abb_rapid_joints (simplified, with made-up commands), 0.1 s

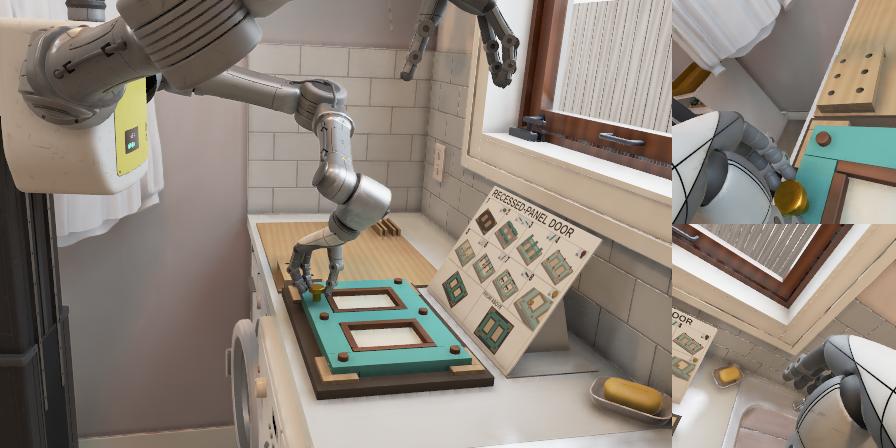R joints 79 74 -38 94 -104 96 -140, 626 -317 527, 0 0 -100, 99 -11 0, 104, tips 9 -10 133, 25 112 135, 7 113 135, -11 113 131. L joints 78 23 -91 96 107 -94 -126, 474 34 78, 1 1 -100, 83 -56 0, 34, tips 15 -27 134, 26 -78 136, 6 -77 135, -12 -71 132. Torso joints 915. Base. Camera 423 -1147 560, 7 96 -28, 100 -6 5
T_ROB_R: MoveAbsJ [79.2,74.3,-37.8,93.7,-104.3,95.6,-140.5], v10, fine, tool0;
T_ROB_R: g_MoveTo 103.7;
T_ROB_R: Set_thumb [8.8,-9.9,133.1];
T_ROB_R: Set_index [24.9,112.2,134.9];
T_ROB_R: Set_middle [6.5,112.7,135.3];
T_ROB_R: Set_ring [-11.4,113.1,131.3];
T_ROB_L: MoveAbsJ [77.8,22.9,-90.9,96.5,107.3,-93.9,-126.4], v10, fine, tool0;
T_ROB_L: g_MoveTo 34.1;
T_ROB_L: Set_thumb [14.7,-27.0,134.2];
T_ROB_L: Set_index [25.6,-77.6,135.9];
T_ROB_L: Set_middle [6.3,-77.0,135.5];
T_ROB_L: Set_ring [-11.6,-71.2,131.7];
Set_torso [915.2];
Set_base [0.0,0.0,0.0];

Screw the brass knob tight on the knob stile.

T_ROB_R: MoveAbsJ [79.2,74.4,-37.7,93.9,-104.2,95.6,-140.4], v10, fine, tool0;
T_ROB_L: MoveAbsJ [75.0,28.3,-87.4,96.3,112.6,-84.4,-108.9], v300, fine, tool0;
T_ROB_L: g_MoveTo 35.3;
T_ROB_L: Set_thumb [14.8,-25.5,134.2];
T_ROB_L: Set_index [24.6,-76.9,135.9];
T_ROB_L: Set_middle [6.3,-76.4,135.5];
T_ROB_L: Set_ring [-11.6,-76.2,131.7];
